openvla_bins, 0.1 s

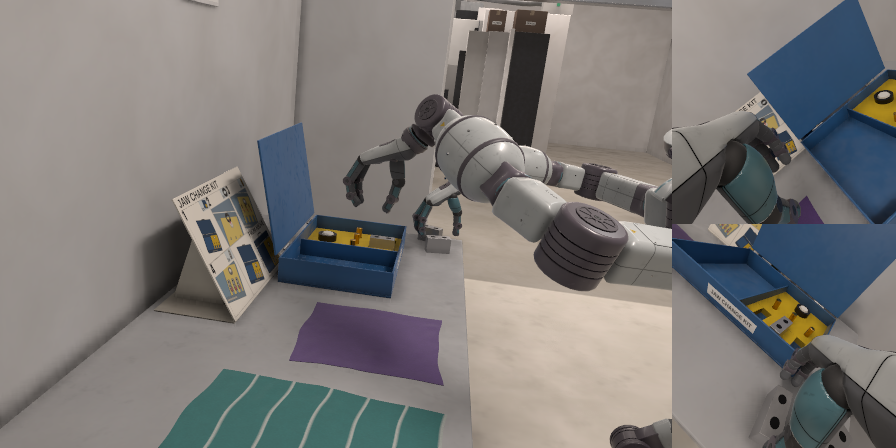R 328 21 1948, -1 96 27, -100 0 -5, 87, tips 21 4 153, 34 112 154, 9 112 155. L 87 -54 1435, -17 94 30, 92 26 -30, 50, tips 21 -23 153, 34 -93 154, 9 -93 155. Base. Camera 598, 8 -96 -27

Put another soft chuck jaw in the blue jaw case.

128 133 129 128 128 128 187 128 128 128 128 128 128 128 128 128 128 128 128 128 128 128 108 128 128 128 128 128 128 128 128 128 128 128 128
